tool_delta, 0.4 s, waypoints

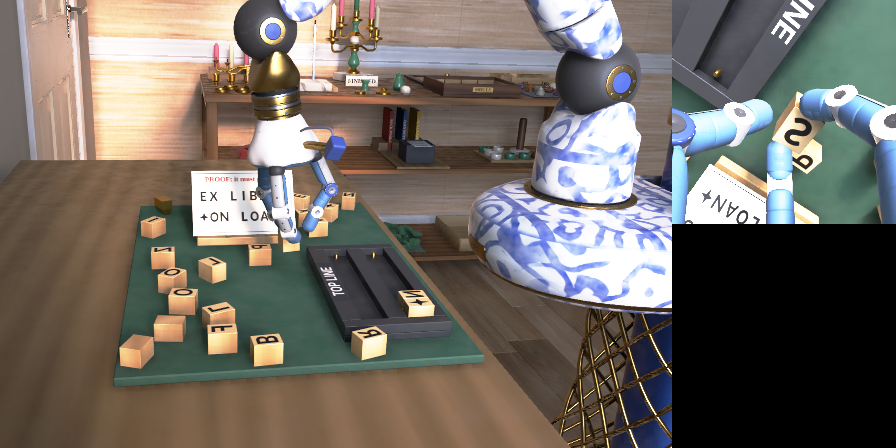R -39 302 888, 16 98 6, -94 17 -30, 25, tips 0 -17 143, 20 8 145, -21 8 145. Base. Camera 377, 1 32 95, 100 -5 0

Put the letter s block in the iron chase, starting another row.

R541487492500496460485t500500500i490498497m509498497 B500500500
